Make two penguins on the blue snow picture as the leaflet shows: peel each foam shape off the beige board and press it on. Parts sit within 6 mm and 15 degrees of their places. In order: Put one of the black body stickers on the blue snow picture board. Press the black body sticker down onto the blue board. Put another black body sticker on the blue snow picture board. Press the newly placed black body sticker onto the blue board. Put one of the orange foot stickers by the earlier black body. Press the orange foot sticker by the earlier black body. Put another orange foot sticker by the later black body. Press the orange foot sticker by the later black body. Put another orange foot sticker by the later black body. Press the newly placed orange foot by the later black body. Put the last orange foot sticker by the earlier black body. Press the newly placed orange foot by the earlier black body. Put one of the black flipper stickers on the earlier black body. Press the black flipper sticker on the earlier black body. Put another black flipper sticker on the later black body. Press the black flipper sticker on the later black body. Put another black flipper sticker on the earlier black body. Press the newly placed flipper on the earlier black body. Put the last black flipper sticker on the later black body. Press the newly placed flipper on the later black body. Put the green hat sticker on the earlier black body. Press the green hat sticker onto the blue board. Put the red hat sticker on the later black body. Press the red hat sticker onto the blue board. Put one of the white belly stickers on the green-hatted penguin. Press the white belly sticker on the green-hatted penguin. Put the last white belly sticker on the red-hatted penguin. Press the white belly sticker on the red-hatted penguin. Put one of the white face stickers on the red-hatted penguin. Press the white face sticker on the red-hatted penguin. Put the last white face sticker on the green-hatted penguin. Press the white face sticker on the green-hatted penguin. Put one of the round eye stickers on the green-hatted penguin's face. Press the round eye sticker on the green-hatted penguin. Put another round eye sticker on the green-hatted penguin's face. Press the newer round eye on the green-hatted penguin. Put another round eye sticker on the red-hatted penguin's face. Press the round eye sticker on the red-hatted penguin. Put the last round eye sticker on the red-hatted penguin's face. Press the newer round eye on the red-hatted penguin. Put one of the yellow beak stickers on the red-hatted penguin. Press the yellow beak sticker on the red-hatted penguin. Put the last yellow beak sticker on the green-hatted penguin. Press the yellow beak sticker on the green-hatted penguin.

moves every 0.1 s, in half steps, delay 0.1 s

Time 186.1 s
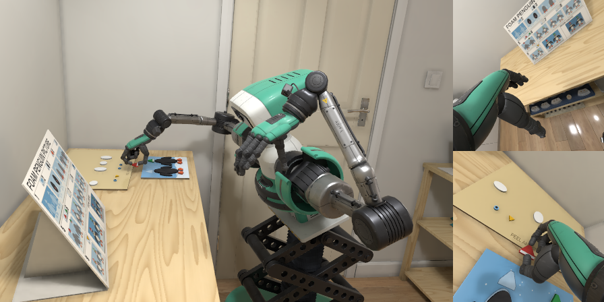C517 R418632612499600500401498485010t517530606i517565607m506545565r490542558l478541553e505596674 L529572460500600500595500531096t515512623i521394624m504394625r487393622l472396602e592590432

B475505500
hold
hold
hold
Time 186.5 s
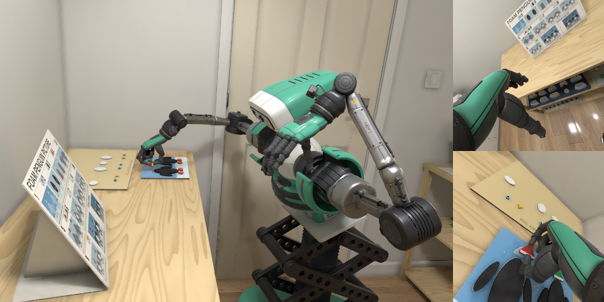C517 R430632613498600500401498485010t517530606i517565607m506545565r490542558l478541553e517596675 L541572461499600500595501531096t515512623i521394624m504394625r487393622l472396602e604590434

hold
hold
hold
hold
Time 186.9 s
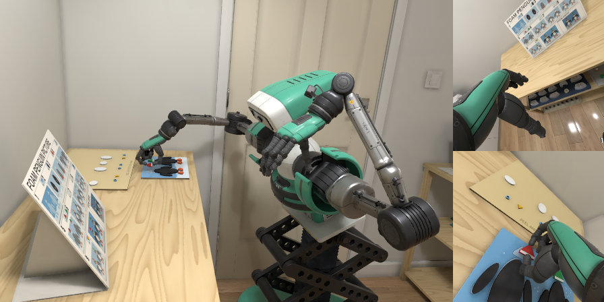C517 R430632613498600500401498485010t517530606i517565607m506545565r490542558l478541553e517596675 L540573461500600500595500531096t515512623i521394624m504394625r487393622l472396602e603590434

hold
hold
hold
R497508498502502487500
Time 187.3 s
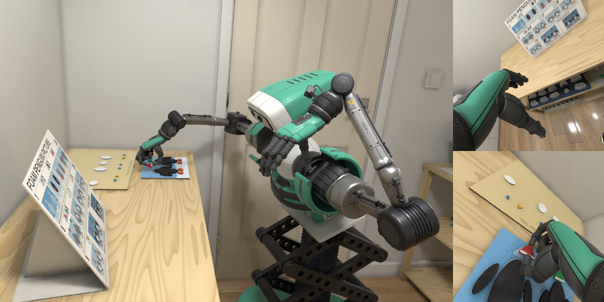C517 R429632613499600500401499485010t517530606i517565607m506545565r490542558l478541553e517596675 L540573461500600500595500531096t515512623i521394624m504394625r487393622l472396602e603590434

R493518495504502473500
R495522497504500481500
R498520499
R503514499
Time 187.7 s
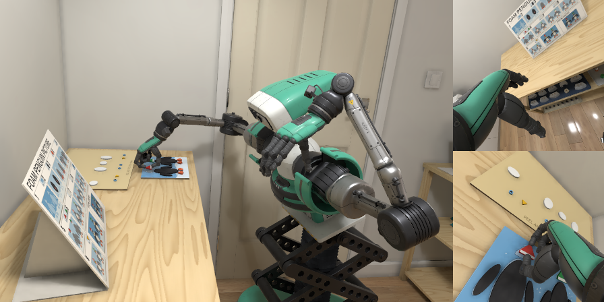C517 R429635613511599502402511486010t517530606i517565607m506545565r490542558l478541553e511597672 L539573461500600500595500531096t515512623i521394624m504394625r487393622l472396602e603590434

R503508499500500500500
R500504500
hold
R500500500t500501500i500499500
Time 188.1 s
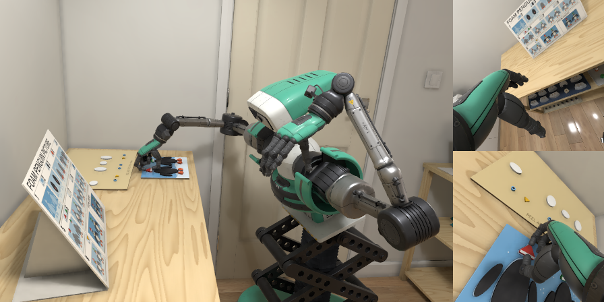C517 R429638613511599502402511486010t517530606i518565607m506545565r490542558l478541553e511598672 L540573461500600500595500531096t515512623i521394624m504394625r487393622l472396602e603590434

Rt500499500i500501500
Ri500502500
Rt500497500i500503500
Ri500502500m500499503r500500502l500500502
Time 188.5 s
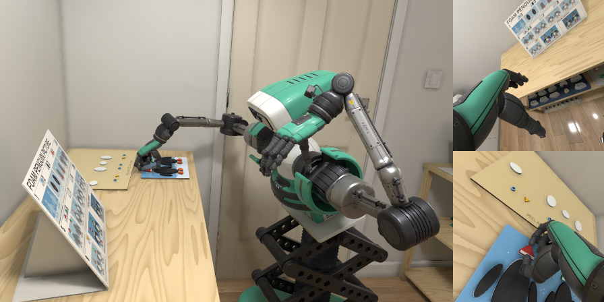C517 R429638613511599502402511486011t517529606i518566607m506545565r490542558l478541553e511598672 L540573461500600500595500531096t515512623i521394624m504394625r487393622l472396602e603590434

R500496500m500499505r500499505
R502486501t500499500m500500506
R504478501t500499500m500500505r500499505l500500502
R521482502m500500504r500500502
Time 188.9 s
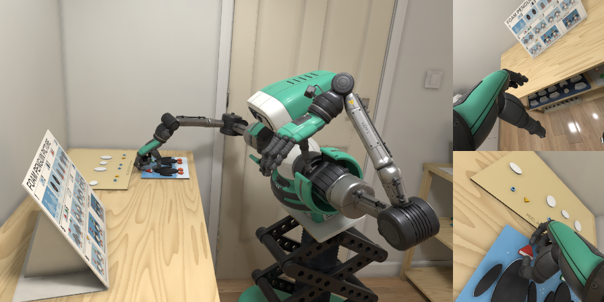C517 R429636613511599502402511486014t517527606i517568607m506544571r490540563l478541555e511597672 L540573461500600500595500531096t515512623i521394624m504394625r487393622l472396602e603590434

R535496505r500500502l500500502
R527506506
R511510502l500500501
R500510500l501498502
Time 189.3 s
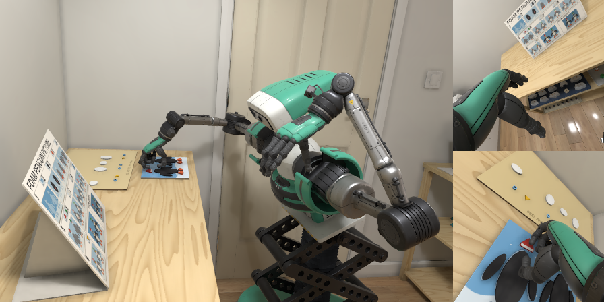C517 R434635614511599502402511486015t517526606i517568607m506544574r490540565l478541557e515597674 L540573461500600500595500531096t515512623i521394624m504394625r487393622l472396602e603590434

R498510499
R500508500
R502508501
R502508501
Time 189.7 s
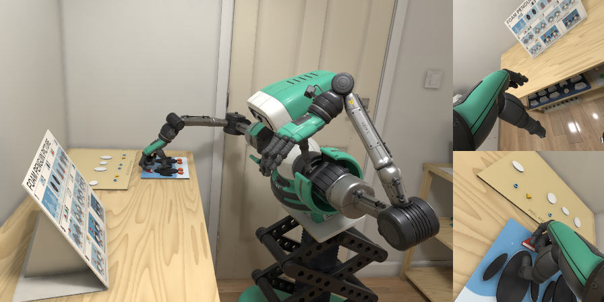C517 R434637613511599502402511486014t517526606i518568607m506544574r490540566l479539559e515597675 L540573461500600500595500531096t515512623i521394624m504394625r487393622l472396602e603590434

Ri499501501
Ri499501502
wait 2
R502510501i499501502
R502512501
Ri499502503
hold
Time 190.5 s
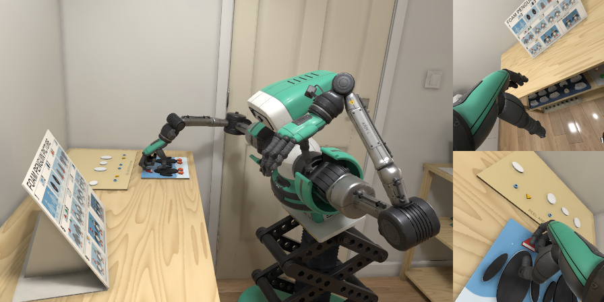C517 R434637613509600501401510486014t517526606i517567607m506544574r490540566l479539559e516597675 L540573461500600500595500531096t515512623i521394624m504394625r487393622l472396602e603590434

hold
R502500501
R502488501t500497500i499505503
R497476505499492497500t499492501i498512501
R492468509498484499500t499492501i499510499
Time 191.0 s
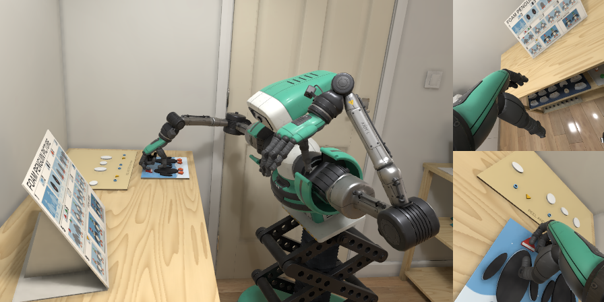C517 R434636614511599502402511485018t517524606i516571610m506544574r490540566l479539559e515597675 L540573461500600500595500531096t515512623i521394624m504394625r487393622l472396602e603590434

R488470514499474502500t499495500i500504498
R485480519498466503500i501499498
R483486522496464502500i500498499
R483490522496464502500
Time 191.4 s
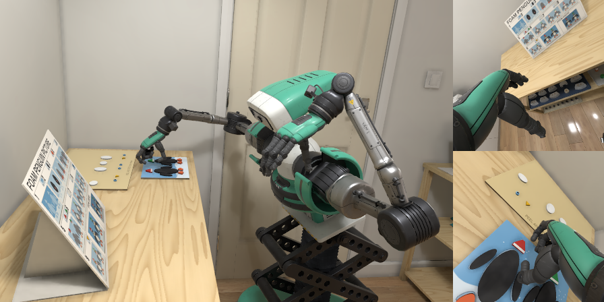C517 R431630617509600503408509462027t516518607i516577607m506544574r490540566l479539559e516596675 L540573461500600500595500531096t515512623i521394624m504394625r487393622l472396602e603590434

R482492519496462502500
R482494519498462503500
R483496522499462502500
R483496522497462501500
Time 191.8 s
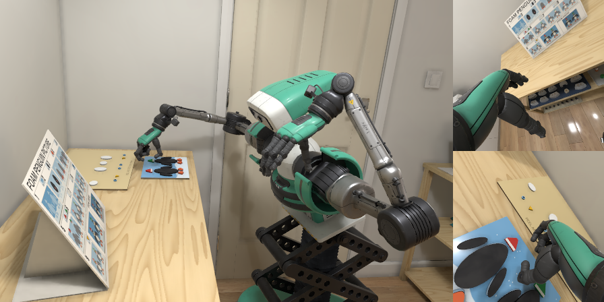C517 R427629621507600503420507441027t516518607i516576607m506544574r490540566l479539559e515596674 L540573461500600500595500531096t515512623i521394624m504394625r487393622l472396602e603590434

R483498522496462502500
R484500520498462503500
R484500520498464503500
R482500519498464503500
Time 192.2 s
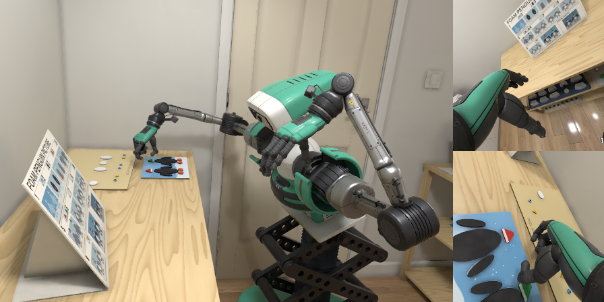C517 R424629626504600503439505421027t516518607i516576607m506544574r490540566l479539559e512597673 L540573461500600500595500531096t515512623i521394624m504394625r487393622l472396602e603590434

R481500521498462503500
R481502521497462501500e465498476
R483504522497462501500
R483502522498462503500
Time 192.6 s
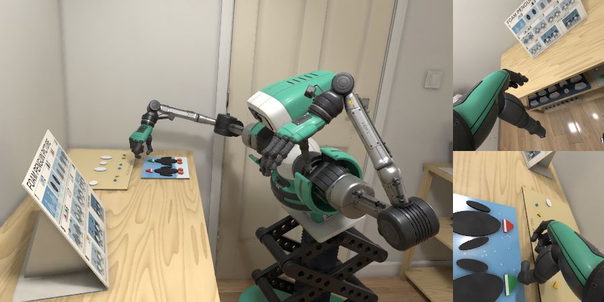C517 R419629630503600502463502407027t516518607i516576607m506544574r490540566l479539559e505598668 L540573461500600500595500531096t515512623i521394624m504394625r487393622l472396602e603590434

R484506520498462503500
R484508520499464502500
R486510517499470502500
R489510512499478502500
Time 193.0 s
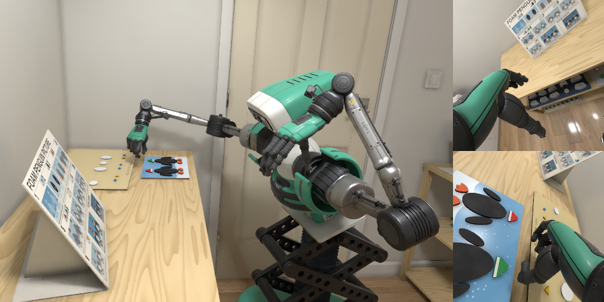C517 R416631635500600500490500401027t516518607i516576607m506544574r490540566l479539559e497598661 L540573461500600500595500531096t515512623i521394624m504394625r487393622l472396602e603590434

R493508507
R498502503502496501500
hold
hold
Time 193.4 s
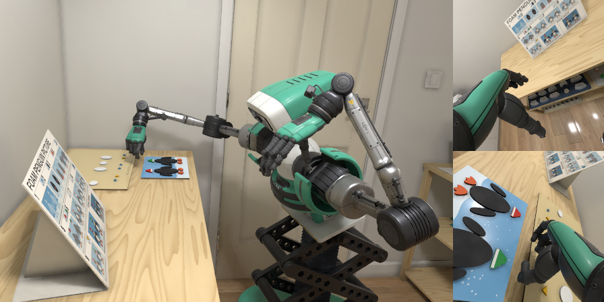C517 R415632636500600500498500400027t516518607i516576607m506544574r490540566l479539559e493598657 L540573461500600500595500531096t515512623i521394624m504394625r487393622l472396602e603590434

hold
B504498500
B510493500
B518488500
B524484500
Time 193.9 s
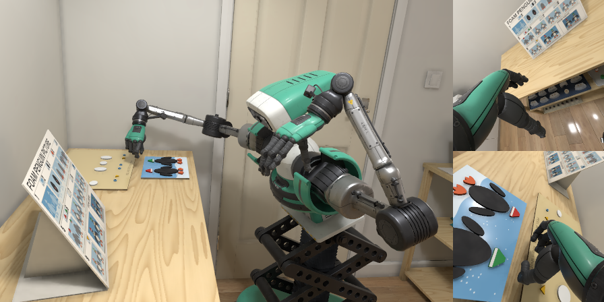C517 R413631636499600500497500400027t516518607i516576607m506544574r490540566l479539559e491598658 L538573461499600500595501531096t515512623i521394624m504394625r487393622l472396602e601590434

B530481500
B533478500
B535477500
B535477499
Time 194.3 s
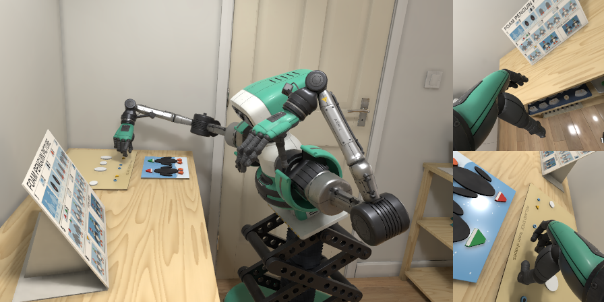C517 R399632640499600500497500400027t516518607i516576607m506544574r490540566l479539559e477598662 L524573465500600500595500531096t515512623i521394624m504394625r487393622l472396602e587590438

B534478499
B531480500
B527483500
B520487500
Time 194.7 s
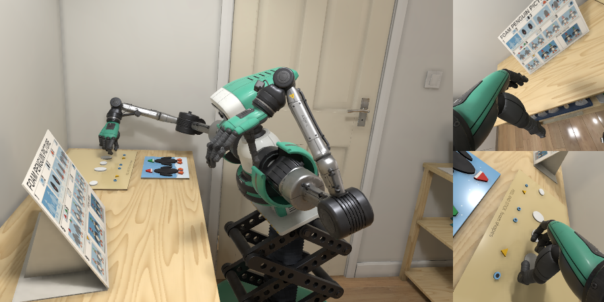C517 R382632645500600500497500400027t516518607i516576607m506544574r490540566l479539559e461598666 L507573470500600500595500531096t515512623i521394624m504394625r487393622l472396602e570590442

B513491500
hold
hold
hold
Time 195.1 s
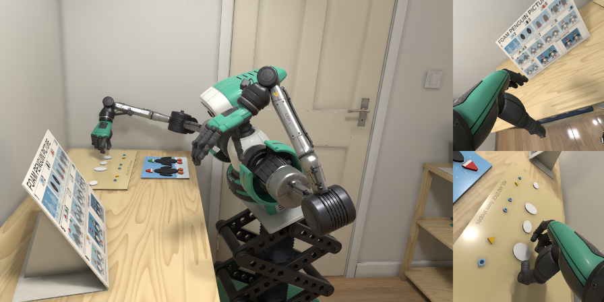C517 R375632647500600500497500400027t516518607i516576607m506544574r490540566l479539559e453598668 L499573472500600500595500531096t515512623i521394624m504394625r487393622l472396602e563590444

R501498498
hold
hold
hold
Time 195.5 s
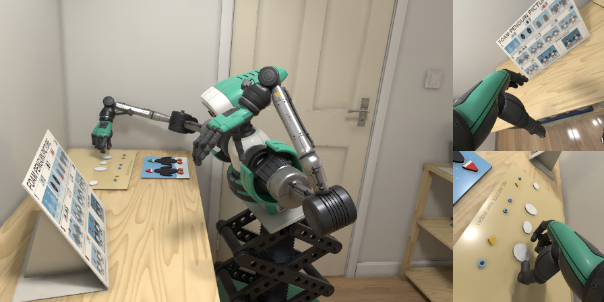C517 R375632646500600500497500400027t516518607i516576607m506544574r490540566l479539559e454598668 L500573471500600500595500531096t515512623i521394624m504394625r487393622l472396602e563590444

hold
R501514498
R502528497498500499500
R502530497
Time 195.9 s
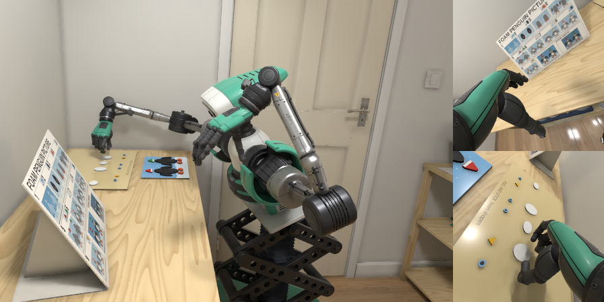C517 R375633646499600500497500400027t516518607i516576607m506544574r490540566l479539559e454598668 L500573471500600500595500531096t515512623i521394624m504394625r487393622l472396602e563590444

R501522498
R500514500
R500508500
R500504500
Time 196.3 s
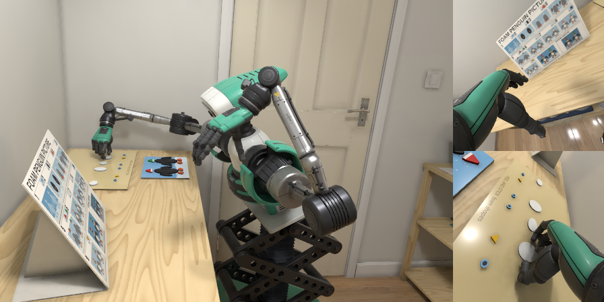C517 R375638646500600500497500400027t516518607i516576607m506544574r490540566l479539559e454600669 L500573471500600500595500531096t515512623i521394624m504394625r487393622l472396602e563590444

hold
Rt500503500i500497500
Rt501508500i501492500
Rt501505500i500499500
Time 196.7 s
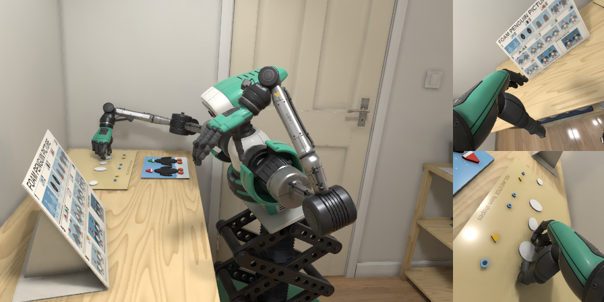C517 R375639646500600500497500400026t516518607i516576608m506544574r490540566l479539559e454600669 L500573471500600500595500531096t515512623i521394624m504394625r487393622l472396602e563590444

R500500500t500502499i500498499m500500499r500500499l500500499
Rt500503498i500497498m500500497r500500497l501500497
hold
Rt500504499i500496499m500500497r500500497l501501497
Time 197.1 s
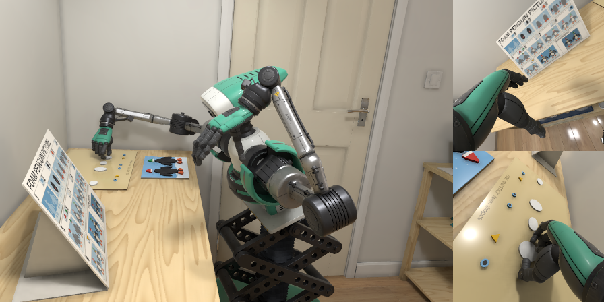C517 R375639646500600500497500400020t516523606i517572607m507544572r490540563l479539557e454600669 L500573471500600500595500531096t515512623i521394624m504394625r487393622l472396602e563590444

Rm500500497r500500497
R500496500i501496499m500500497l500500498
R500492500t501504499m500500497r500500497l500500498
R502490501i501496499m500500497l500500498
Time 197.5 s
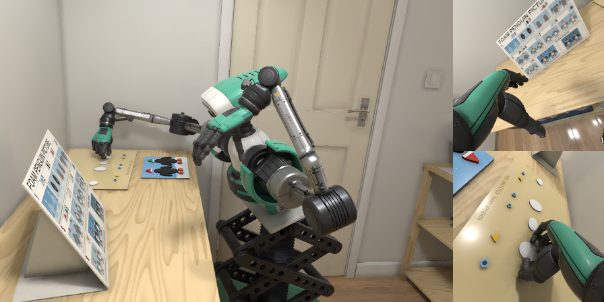C517 R375639646500600500497500400019t516523606i517571607m507544568r491540561l479539554e454600669 L500573471500600500595500531096t515512623i521394624m504394625r487393622l472396602e563590444

R502490501m500500497r499500497l500501498
R500486500
R500478500t500504499i500496499m500500497r500501498l500501499
R500474500
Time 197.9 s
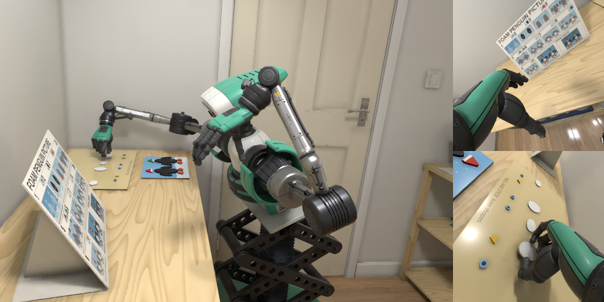C517 R375636646500600500497500400018t517524606i517571607m507544565r490540558l479540552e454600669 L500573471500600500595500531096t515512623i521394624m504394625r487393622l472396602e563590444

R500472500
R503472499t500504499m500501499r499501499l500501499
R503482499
R500494500
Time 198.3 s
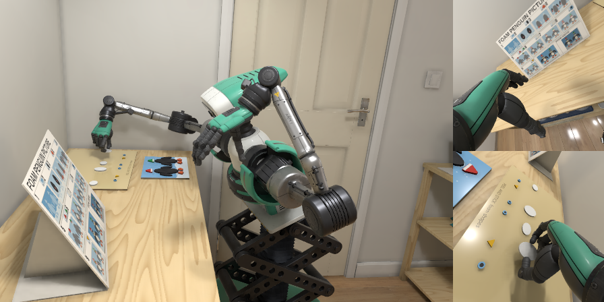C517 R376630646500600499497499400018t517524606i517570607m507544563r490541556l478541551e454598668 L500573471500600500595500531096t515512623i521394624m504394625r487393622l472396602e563590444

Rt500504499i501496499r500502499
hold
hold
B497507500
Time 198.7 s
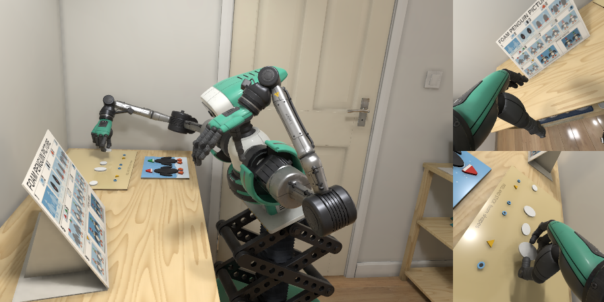C517 R375630646500600500497500400018t517525606i517570607m507545562r490543556l478542551e453598668 L500573471500600500595500531096t515512623i521394624m504394625r487393622l472396602e563590444

B491520500
R505494496 B486530499
B485534500
B487530500
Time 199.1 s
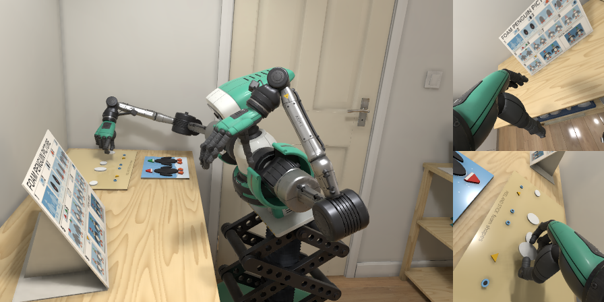C517 R384629637500600500497500400017t517525606i517570607m507545562r490543556l478542551e462598659 L509573462500600500595500531096t515512623i521394624m504394625r487393622l472396602e571590435

B491520500
hold
hold
hold
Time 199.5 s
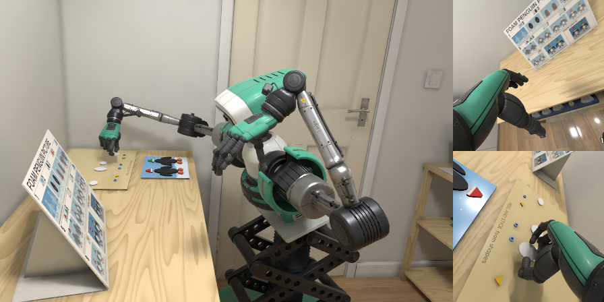C517 R388630633500600500497500400017t517525606i517570607m507545562r490543556l478542551e465598655 L512573458500600500595500531096t515512623i521394624m504394625r487393622l472396602e575590431

hold
hold
hold
hold
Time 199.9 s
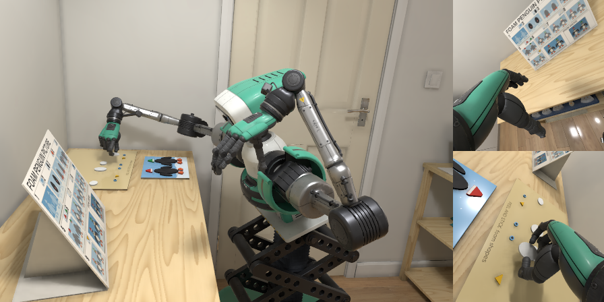C517 R388630633500600500497500400017t517525606i517570607m507545562r490543556l478542551e465598655 L512573458500600500595500531096t515512623i521394624m504394625r487393622l472396602e575590431

R520494506500498500500
R544488510500496500500
R569484516500494500500
R584486519498494499500
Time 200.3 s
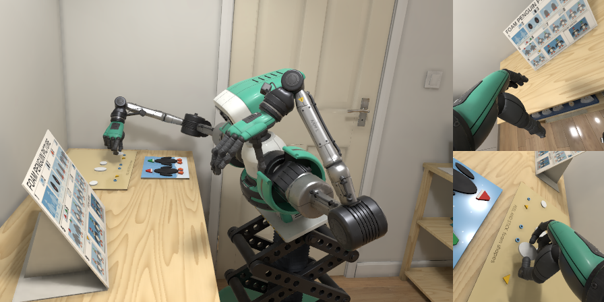C517 R396628635500600500500500400017t517525606i517570607m507545562r490543556l478542551e473598662 L512573458500600500595500531096t515512623i521394624m504394625r487393622l472396602e575590431

R590490520498492499500
R592492521498492499500
R595494521498492499500
R595494521498492499500
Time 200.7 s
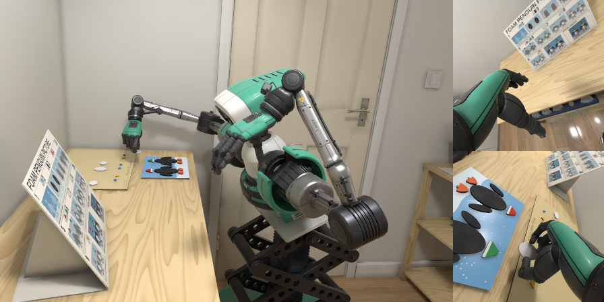C517 R412627639499600500504500400017t517525606i517570607m507545562r490543556l478542551e486597671 L512573458500600500595500531096t515512623i521394624m504394625r487393622l472396602e575590431

R593496520498492499500
R592500521499492497500e584488523
R594506523499492497500
R590510520497492498500
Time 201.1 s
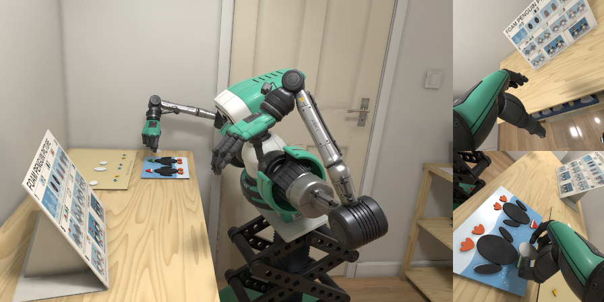C517 R435627644499600500511500401017t517525606i517570607m507545562r490543556l478542551e509593679 L512573458500600500595500531096t515512623i521394624m504394625r487393622l472396602e575590431

R572516515497494498500
R548520511498496499500
R524514507
hold
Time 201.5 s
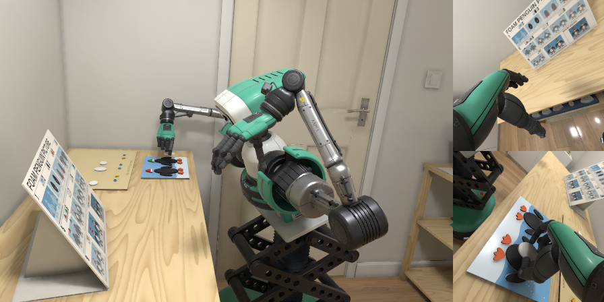C517 R446630646500600499514499401017t517525606i517570607m507545562r490543556l478542551e520591679 L512573458500600500595500531096t515512623i521394624m504394625r487393622l472396602e575590431

hold
hold
R499516502
R497530505501500498500
R499530504
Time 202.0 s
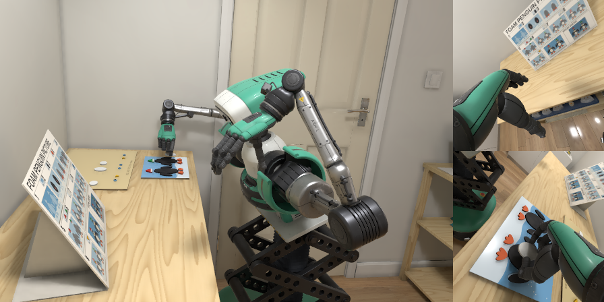C517 R446632646500600499514499401017t517525606i517570607m507545562r490543556l478542551e520591679 L512573458500600500595500531096t515512623i521394624m504394625r487393622l472396602e575590431

R499522502
R500516500
R500510500
hold
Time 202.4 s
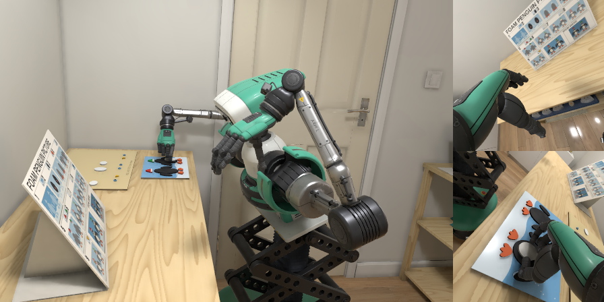C517 R445637647501600500514499401017t517525606i517570607m507545562r490543556l478542551e520591679 L512573458500600500595500531096t515512623i521394624m504394625r487393622l472396602e575590431

R500502500
Rt500501500i500499500
Rt500499500i500501500
Rt500498500i500502500
Rt500497500i500503500
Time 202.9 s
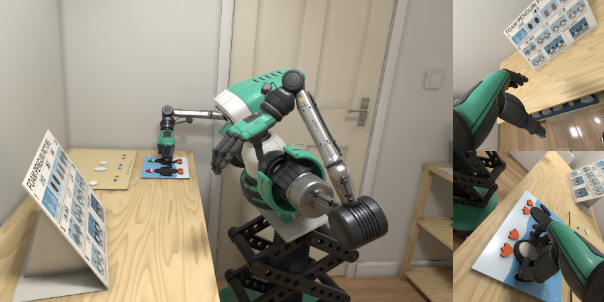C517 R445638647501600500514499401018t517524606i518570607m507545562r490543556l478542551e520591679 L512573458500600500595500531096t515512623i521394624m504394625r487393622l472396602e575590431

Rt500497500i500503500
Rt500497500
Ri499501500m500499503r500498502l500499502
R502496501t499498500m500499506r500499504l500499503
